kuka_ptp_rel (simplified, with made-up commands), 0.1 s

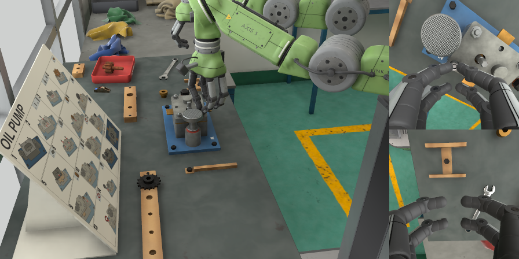R joints 33 -11 87 39 116 153 83, 445 -432 110, 0 0 -100, 100 1 0, 18, tips 18 -17 131, 18 17 130, -18 17 130, -18 -17 130. L joints -36 -6 82 35 58 -145 -145, 446 -72 93, 0 0 -100, 52 -86 0, 4, tips 18 11 146, 18 -10 146, -18 -10 146, -18 10 146. Torso joints 814. Base. Camera 584 834 606, -10 -84 -54, -99 12 -2

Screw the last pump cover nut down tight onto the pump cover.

R: GRIP(18.1)
L: PTP_REL {A1 -0.04, A2 0.86, A3 0.86, A4 -2.74, A5 -1.48, A6 1.94, A7 9.34}
L: GRIP(1.5)
L: SET_thumb({thumb_x 0.0, thumb_y -2.4, thumb_z -0.1})
L: SET_index({index_x 0.0, index_y 4.0, index_z -0.1})
L: SET_middle({middle_x 0.0, middle_y 3.0, middle_z -0.1})
L: SET_ring({ring_x 0.0, ring_y -3.0, ring_z -0.1})
